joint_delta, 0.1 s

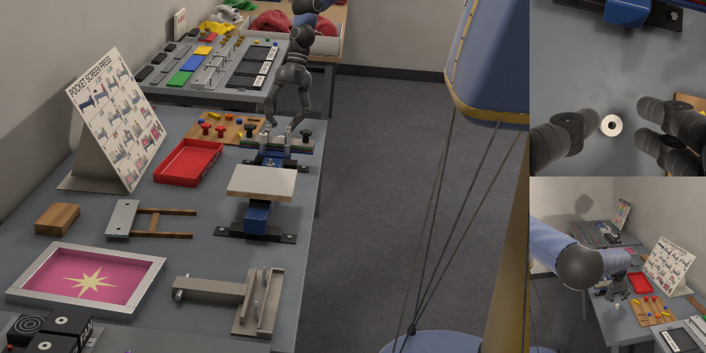R joints 81 66 -107 123 -45 -6 135, 595 -247 71, 13 44 -89, 99 5 16, 30, tips 0 -27 176, 15 26 178, -15 26 178. Torso joints 781. Base. Camera 475 1714 801, 8 -90 -42, -99 -11 5

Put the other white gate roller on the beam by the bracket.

R548431474481394506458499t500501500i500500500m500500501 T499 B500500500
